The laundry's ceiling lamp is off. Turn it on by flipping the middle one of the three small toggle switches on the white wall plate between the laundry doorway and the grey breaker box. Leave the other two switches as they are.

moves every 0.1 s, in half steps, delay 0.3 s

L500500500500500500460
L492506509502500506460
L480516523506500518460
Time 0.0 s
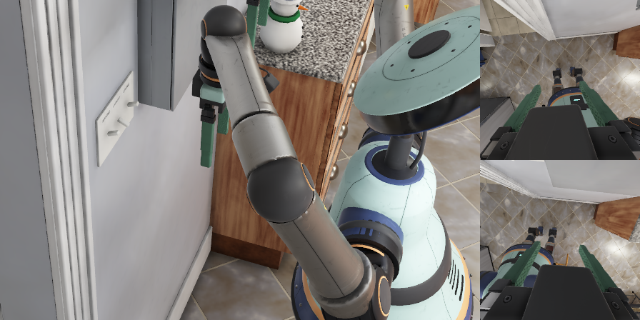C542 R523714578500600500529500596080e585684596 L506726508499600500528501596080e527685443

L471524538508500527460
L464528545509500534460
L461530548511500537460e499500508
L460528549512500539461e499500508
L460528549512500539500e504496515
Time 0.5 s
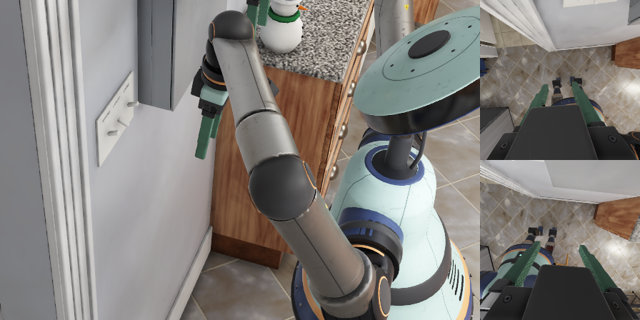C542 R523714578500600500529500596080e585684596 L501730514485599504528501596043e528684443

L460528549512500539500e499500518
L461526548511500537500e494502522
L461526548511500537500e503498530
L461526548511500537500e504498535
L462526549512500539500e498504540
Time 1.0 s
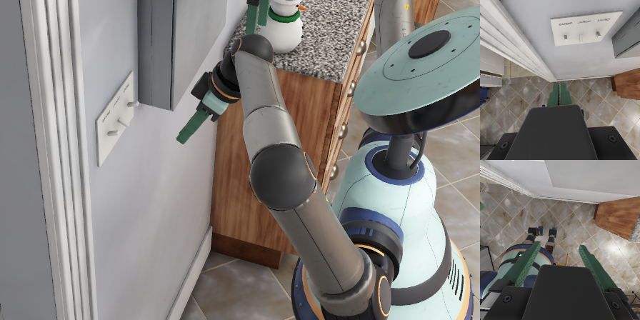C542 R523714578500600500529500596080e585684596 L490738528451586514528501596000e528684447

L462526549512500539500
L461524548511500537500
L464522545513500536500
L467522543511500534500e494518561
L471518538509500531500e483524553
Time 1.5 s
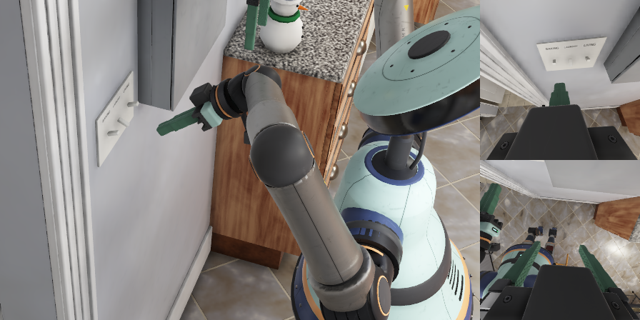C542 R522714578500600500529500596080e585684596 L480745541425562521528501596000e528684459

L475514530508500527500
L485508519506500518500
L495502509
hold
hold
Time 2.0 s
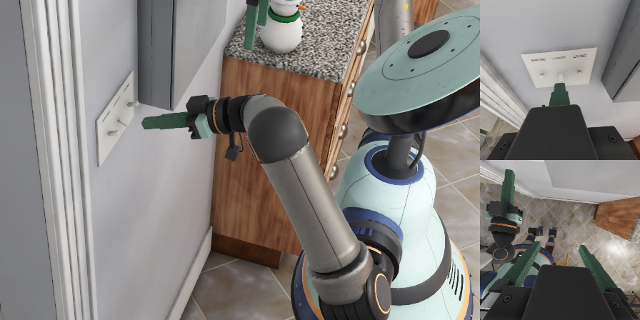C542 R522714578500600500529500596080e585684596 L472750551411537526528500596000e528689474

hold
hold
L492522499501500512500e478522514
L482540499506500524500e456546529
L472546504508500527500e451558535
L469536509507500525500e457556533
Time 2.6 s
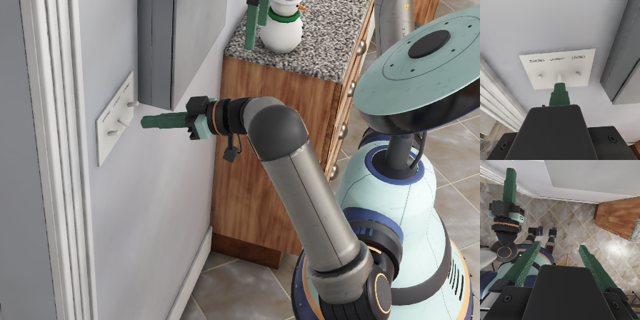C542 R523714578500600500529500596080e585684596 L472750552410536526528500596000e528689476

L469522509505500519500e463548521
L473508508504500512500e476530508
L479492506502500506500
L490482503
L496478501
